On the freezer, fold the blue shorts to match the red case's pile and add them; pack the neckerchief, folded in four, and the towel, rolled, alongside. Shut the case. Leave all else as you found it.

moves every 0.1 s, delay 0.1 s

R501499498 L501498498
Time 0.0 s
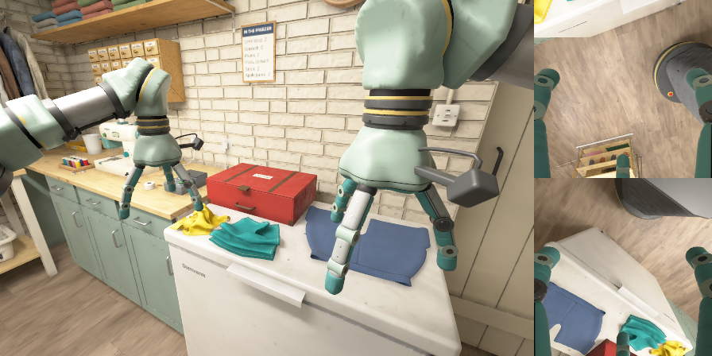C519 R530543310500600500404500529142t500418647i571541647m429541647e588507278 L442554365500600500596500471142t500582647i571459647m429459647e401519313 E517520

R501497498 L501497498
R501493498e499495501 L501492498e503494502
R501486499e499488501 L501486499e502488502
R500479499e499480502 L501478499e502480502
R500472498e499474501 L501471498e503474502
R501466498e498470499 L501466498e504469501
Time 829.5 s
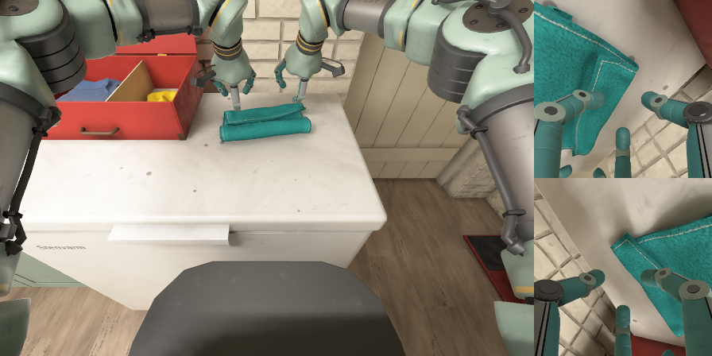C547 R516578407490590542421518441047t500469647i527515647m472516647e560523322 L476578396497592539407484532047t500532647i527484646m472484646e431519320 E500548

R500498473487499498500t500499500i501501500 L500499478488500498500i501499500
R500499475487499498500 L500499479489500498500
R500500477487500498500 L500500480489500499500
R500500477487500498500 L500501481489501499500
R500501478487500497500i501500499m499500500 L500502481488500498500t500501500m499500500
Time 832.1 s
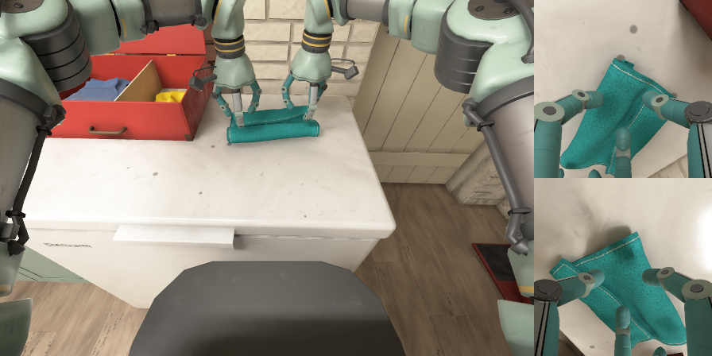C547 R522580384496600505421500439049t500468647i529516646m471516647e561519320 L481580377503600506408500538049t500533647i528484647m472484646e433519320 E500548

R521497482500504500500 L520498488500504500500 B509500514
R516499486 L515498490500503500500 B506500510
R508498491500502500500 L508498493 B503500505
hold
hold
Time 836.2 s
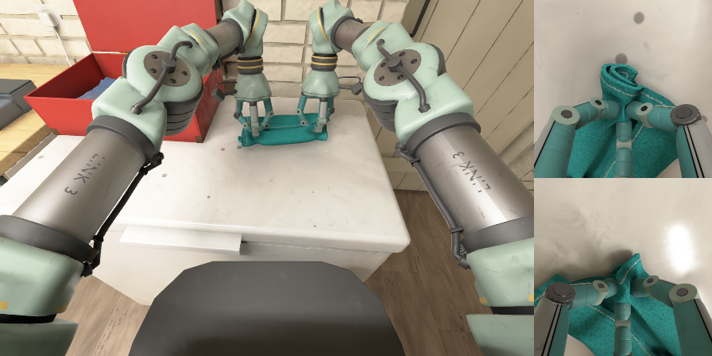C547 R530593382499597477418486445011t500486642i512508642m489506642e545537325 L489593377505597478410514542009t500513642i510494642m488495643e461537323 E500548

R501499493499500500500t500516492i480487487m521488487 Lt500486493i480512486m523512485
R502499493499500499500m520489487 L498500494498500501500m522511485
R502499493498500499500t500517490i478486484m523487484 L497500494498500501500t500485492i478513485m524512483
R502499493t500518489i477485483m524487483 L497500493t500484491i477513483m525513482
R501500493498500500500e488515501 L497500493498500500500e508509499
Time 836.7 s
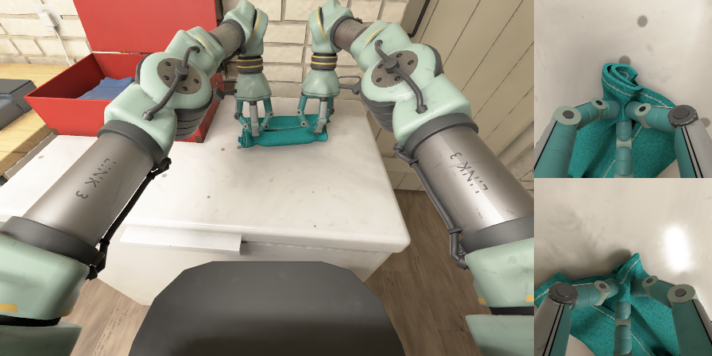C547 R530593380499597475418485445010t500487643i511508643m490506642e544537325 L489593376505597475410515541007t500511642i510494643m489495643e464539323 E500548

R502499493e487515500 L497500493t500483490i477514482m526513481
R501499493t500518489e488513500 L498500493
R501499493499500499500e496507500 L498499493499500500500
R501499492e501502500 Lm526514481
Re503500501
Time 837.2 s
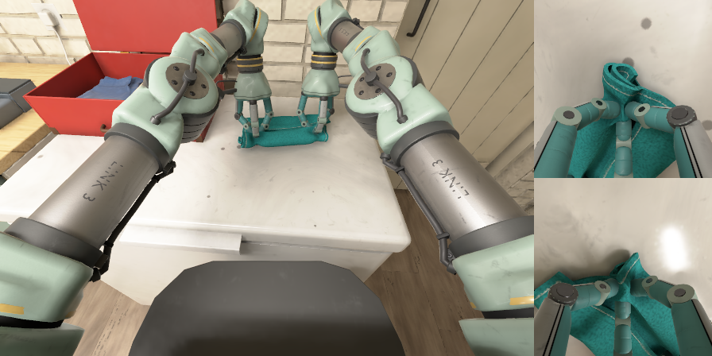C547 R530592380499596473418484445009t500488643i511508643m490505642e540541325 L490592375505596473410516541007t500511642i510494643m489495643e466540322 E500548

hold
Li476514482
hold
Lt500483490
hold
hold
Lm526514480
Lt500482489i476514481
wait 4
R504499495e515491499 L496500495501500501500e487494501
R503497494503500500500 L496498494502500501500
R503494492505500500500 L495495493504500501500
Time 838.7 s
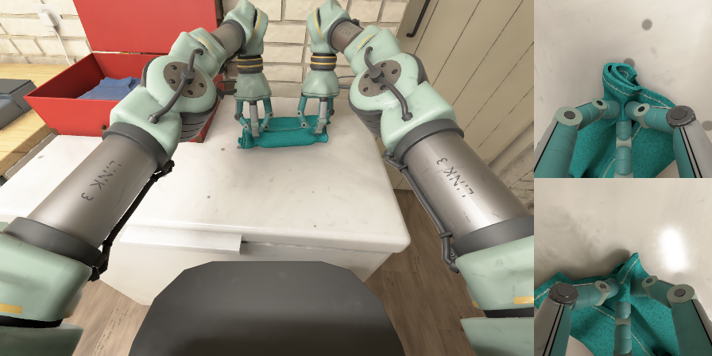C547 R530593379500596472418484445009t500488643i511508643m490505642e541540325 L489592375505596473410516541007t500511643i510494643m489495643e466540322 E500548

R501490490507500500500t500518489 L496492491507500501500m527514480
R501488490508501501500 L496490490508499501500
R501487490509501501500 L497488490509499501500
R501487490509501501500e534485493 L497487490509499500500i476515481
R501487490510500501500i477484483 L497487491509500500500
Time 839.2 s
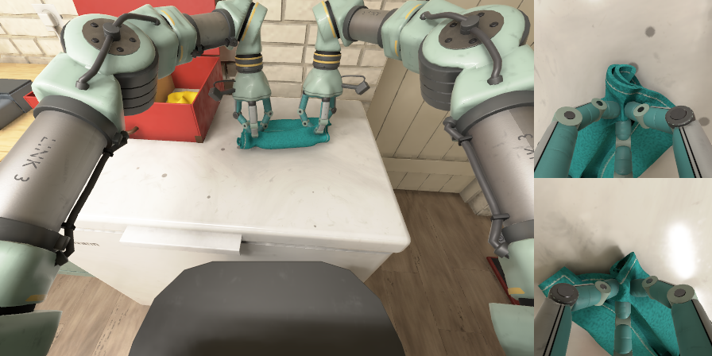C547 R530590376499598482418489444009t500488643i511508643m490506642e558527323 L489589372504598482410511542006t500510643i509494643m490495644e450529323 E500548

R501487490509500501500 L497488491509500500500
R501487491509500501500 L497488491509500500500
R501488491509500501500t500518489 L497489491509499501500
R501489492508500501500 L497489491508499501500
R501490493507501501500 L497490493507499500500
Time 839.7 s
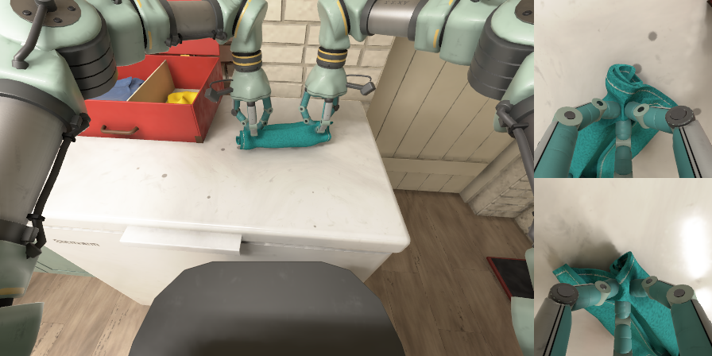C547 R530586373497600494418494443008t500488643i511508643m490505642e571521319 L489585370504600495410506543006t500510643i509494643m490495644e439522321 E500548

R501492494505501501500m523487482 L498492494505500500500
R501494495
R501496497502500500500 L498497497
hold
hold
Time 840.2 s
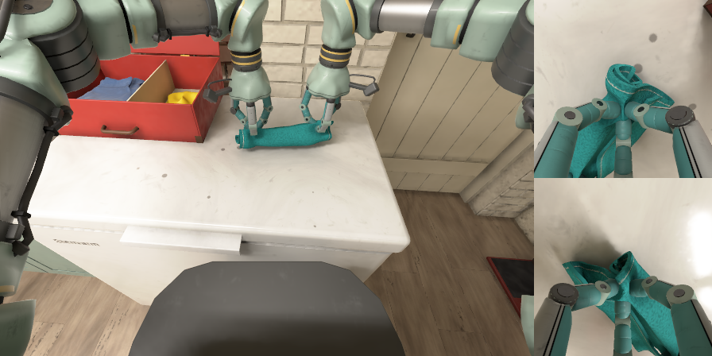C547 R529584372496600499418496443008t500488643i511508643m490505642e576519317 L489584368504600500410503543006t500510643i509494643m490495644e435519320 E500548

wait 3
R501496498 L497497498
R501495497 L497496497
R501493495 L497494496
R501492494 L497492494
R501491493 L497491493
